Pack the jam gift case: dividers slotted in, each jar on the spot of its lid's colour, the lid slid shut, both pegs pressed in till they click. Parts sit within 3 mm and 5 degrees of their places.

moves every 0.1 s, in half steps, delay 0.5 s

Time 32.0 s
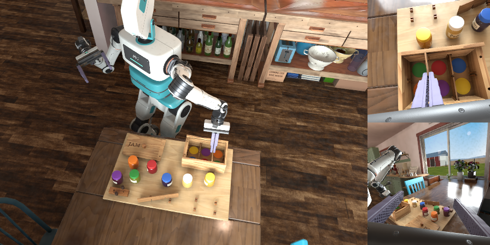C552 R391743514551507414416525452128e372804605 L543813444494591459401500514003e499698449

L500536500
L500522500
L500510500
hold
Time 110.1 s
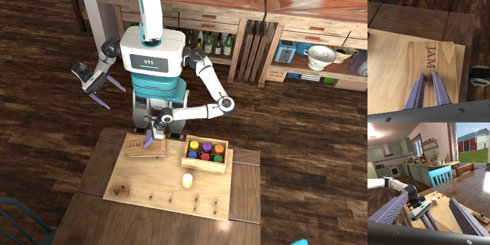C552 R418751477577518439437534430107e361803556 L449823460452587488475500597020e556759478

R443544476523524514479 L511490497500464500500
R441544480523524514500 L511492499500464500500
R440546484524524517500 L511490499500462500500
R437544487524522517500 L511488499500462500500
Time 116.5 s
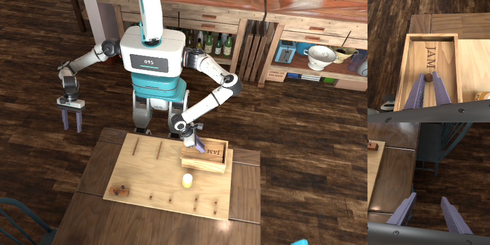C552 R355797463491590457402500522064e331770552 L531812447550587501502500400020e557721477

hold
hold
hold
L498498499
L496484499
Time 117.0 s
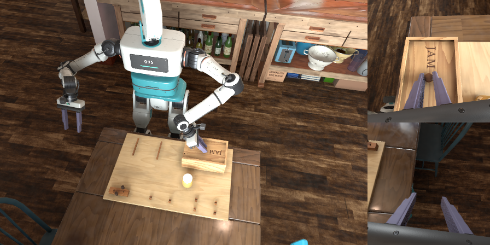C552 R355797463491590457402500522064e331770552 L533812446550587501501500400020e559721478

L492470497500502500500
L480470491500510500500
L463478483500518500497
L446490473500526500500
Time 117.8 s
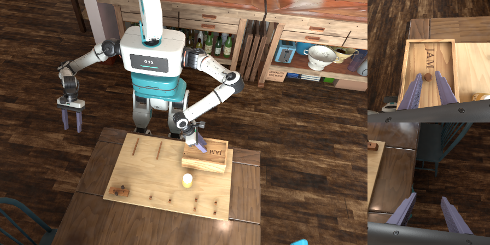C552 R355797463491590457402500522064e331770552 L531807446550587499498500400034e559718479

L425504464500536500500
L424504464498536499500e444496485
L423504466499536502500
L424502464499536502500
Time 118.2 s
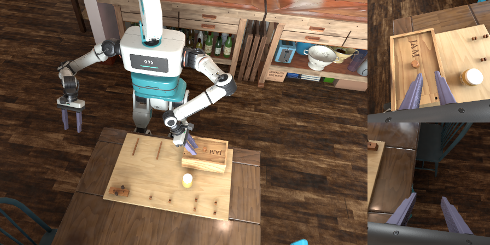C552 R355797463491590457402500522064e331770552 L517806439549586488476500403031e548718474

L425504464499536502500
L424504464499536502500
L424504464498536499500
L425504464500536500500
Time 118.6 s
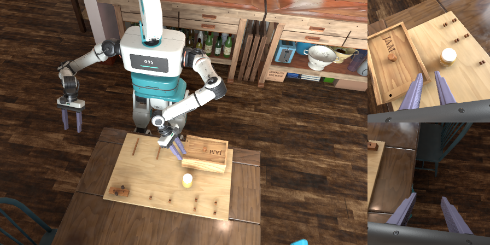C552 R355797463490590457402500522064e331770552 L501807431544586475450500413031e536718470

L425502464499536502500
L424502464499536502500
L424504464499536502500
L425504464497536501500
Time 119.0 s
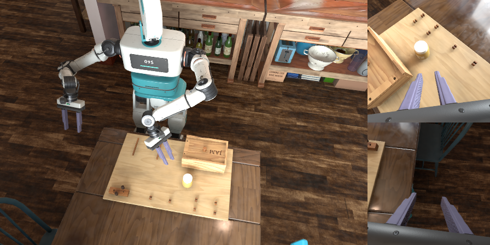C552 R355797463491590457402500522064e331770552 L486808424536587466431500428031e526720468

L425504464497536501500
L424502464500536500500
L424502464500536500500
L425506464499536502500
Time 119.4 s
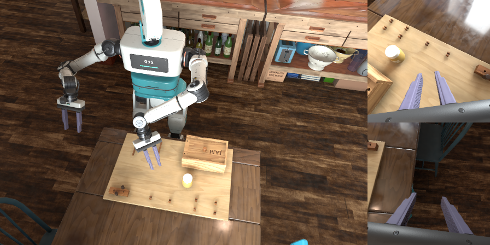C552 R355797463491590457402500522064e331770552 L467808415524587457412500452031e517722467

L425506464499536502500
L429510468499534502500
L438514471497530501500
L456516479497522501500
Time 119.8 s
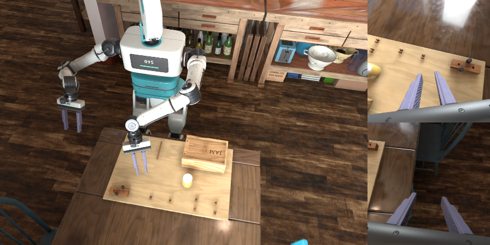C552 R355797463491590457402500522064e331770552 L452809408513587452403500475031e508727467

L473518487500514500500
L487512494
hold
hold
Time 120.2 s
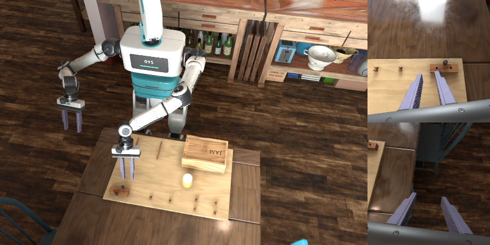C552 R355797463491590457402500522064e331770552 L434811400498587451400500505031e498733469

hold
L501514498
L499530496
L500544494
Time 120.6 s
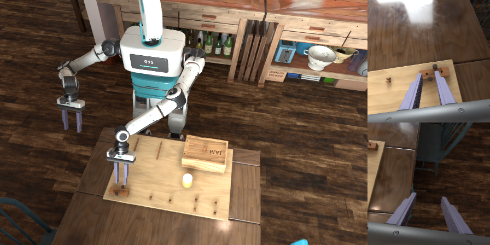C552 R355797463491590457402500522064e331770552 L427814396492587451401500516031e492738470

L500550494
L499544497
L500532500
L501516498
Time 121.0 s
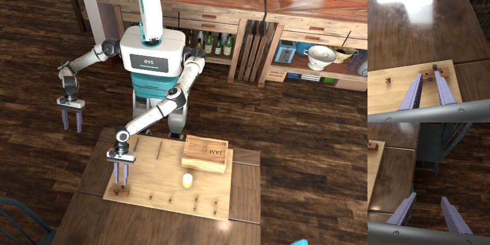C552 R355797463491590457402500522064e331770552 L427815396492587451401500516031e492739470

L500504500
hold
L500500500500500500469
hold
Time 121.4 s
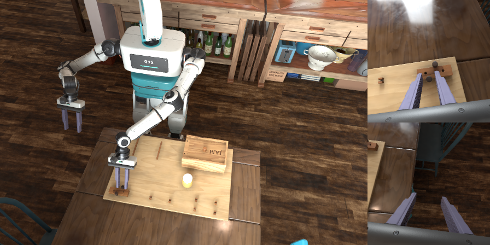C552 R355797463491590457402500522064e331770552 L427825395492587451401500516031e489745472

hold
hold
hold
hold
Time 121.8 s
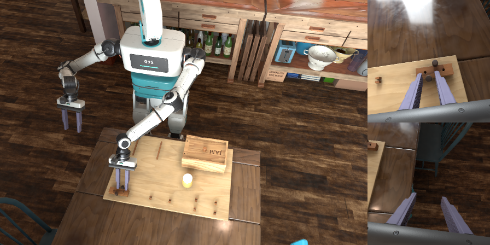C552 R355797463491590457402500522064e331770552 L427827395492587451401500516031e489747473

L500498500
L500484500
L502468501
L506460502
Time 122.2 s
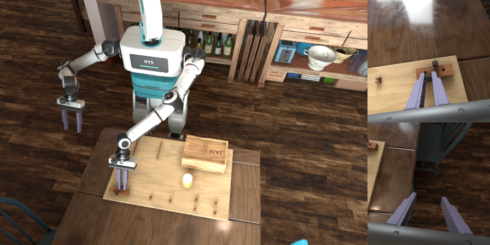C552 R355797463491590457402500522064e331770552 L427827395492587451401500516014e489747473

L515462507
L536466518e558448477
L559470531e584440477
L576474543e599448481
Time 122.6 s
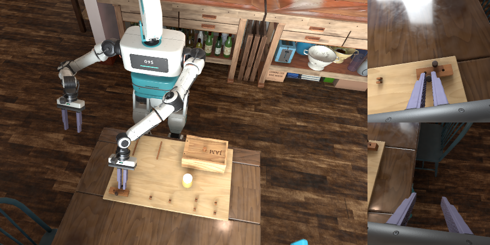C552 R355797463491590457402500522064e331770552 L427825395492587451401500516014e489746472

L585478550e605454489
L588480551e602454498
L591484550e595458507
L589484549
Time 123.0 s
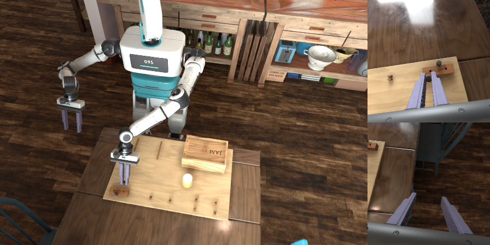C552 R355797463491590457402500522064e331770552 L432817398492586450401500516014e497737469

L589482549
L591482550
L591482550
L590484551
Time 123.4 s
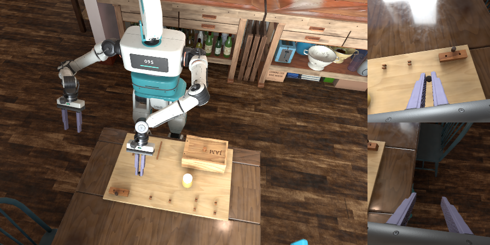C552 R355797463491590457402500522064e331770552 L451812409491586450401500517014e519726466

L591484550e590488545
L591484550e590488553
L589484549
L582490544e588522563
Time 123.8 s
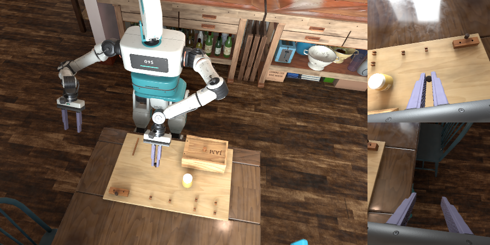C552 R355797463491590457402500522064e331770552 L471808420491586451401500516014e540720470

L573496539e576534562
L554506529e554526548
L532512517e530512529
L515510507
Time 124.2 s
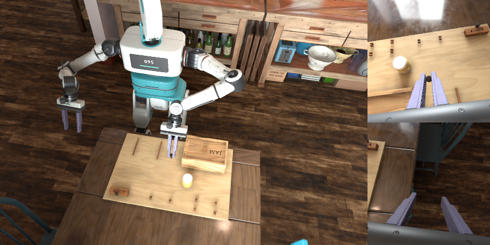C552 R355797463491590457402500522064e331770552 L490804431491586451401500516014e561717480

hold
hold
hold
L500510500
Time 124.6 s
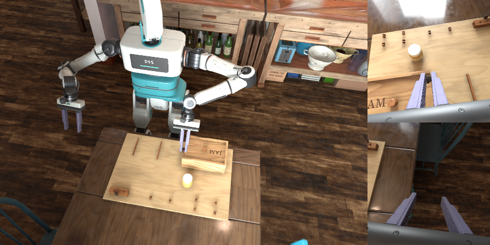C552 R355797463491590457402500522064e331770552 L504803438491587451401500516014e577722493

L501520498
L501522498
L500518500
Le503514499
hold
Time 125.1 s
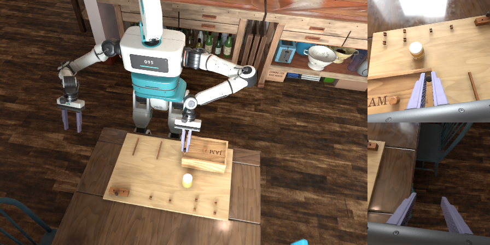C552 R355797463491590457402500522064e331770552 L505804439492587451401500516014e579723495

hold
L501510503502500501500
hold
hold
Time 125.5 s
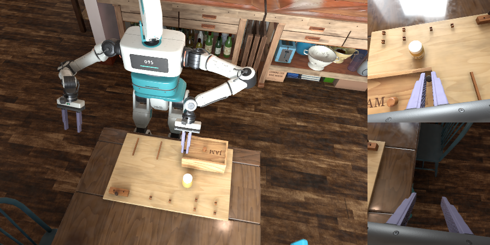C552 R355797463491590457402500522064e331770552 L505807438492586450401500516014e578724494

L501502504
L500498506
L501502503
L502508501
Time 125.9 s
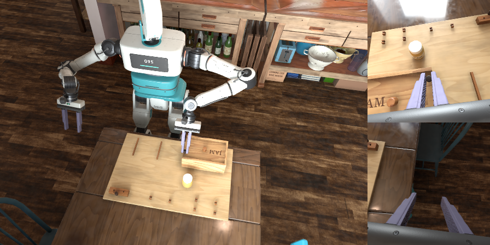C552 R355797463491590457402500522064e332770552 L505807439492586450401500516014e579726494

L500510500
L500504500
hold
hold
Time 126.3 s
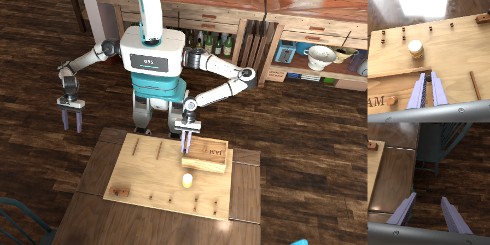C552 R355797463491590457402500522064e331770552 L505807439492587451401500516014e579726494

L500506500
L500512500
L500516500
L502516501
hold
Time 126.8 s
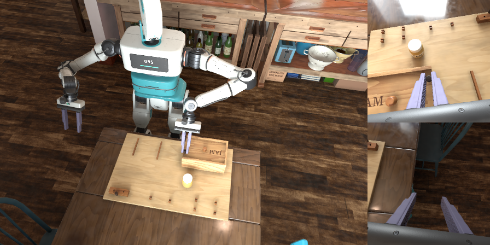C552 R355797463491590457402500522064e331770552 L505809439492587451401500516014e579726494

L504504501
hold
hold
L502504501501500498512
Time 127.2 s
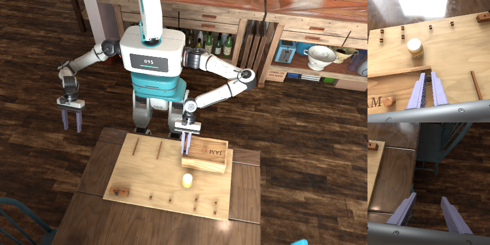C552 R355797463491590457402500522064e331770552 L505810439492586450401500516014e579727494

hold
hold
hold
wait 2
R501500498500500500468 L500498500
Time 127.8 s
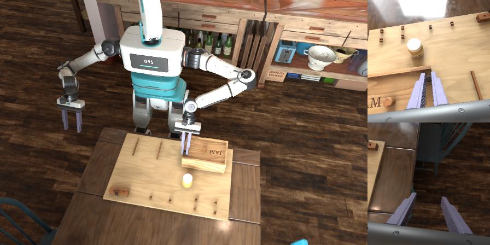C552 R355797463491590457402500522064e331770552 L505810439491586450401500517014e579727494

R511502487500498500500 L502484501
R525506470500496500500 L505468504500500500538
R544510451497492501500 L524468510502498501500
R557512437497490501500 L545474517502496501500
R565512425497488501500 L567482527502494501500
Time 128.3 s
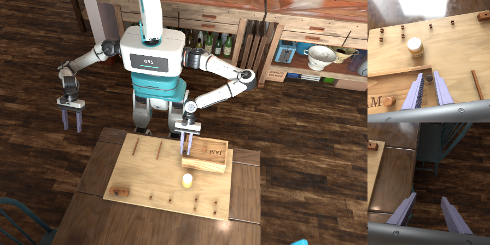C552 R355797463491590457402500522064e332770552 L505811439492586450401500516026e579727494

R569514420498488499500 L585490535502494501500
R572514419496488499500 L595494538502494501500
R572514419496488501500 L599494539503492499500
R572514419496488501500 L597494539503492499500
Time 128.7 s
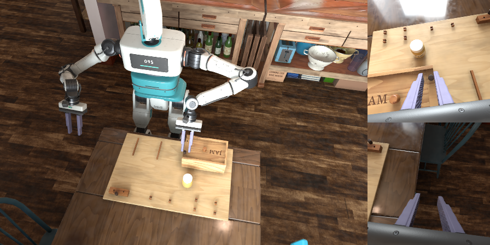C552 R360798457492590457402500519034e335773545 L508806440492587451401500516030e581726497

R570514418496486499500 L597494539503492499500
R570516418496486499500 L599494539503494499500e498558618
R570516418496488501500 L599496539503494499500
R572514419496488501500 L597494539503492499500
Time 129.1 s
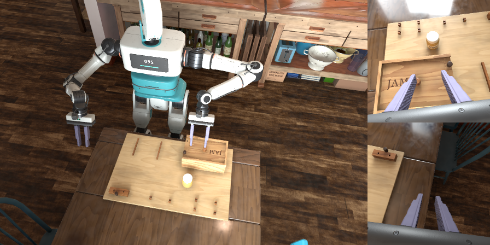C552 R376801439496589455400500510032e345777527 L525803447493587451401499512064e593734519

R572514419496488499500 L599494539503492499500
R570516418496488499500 L597494539503492499500e475528574
R567518419496486499500 L597496539503492499500
R563520424496488499500 L597494539503494499500
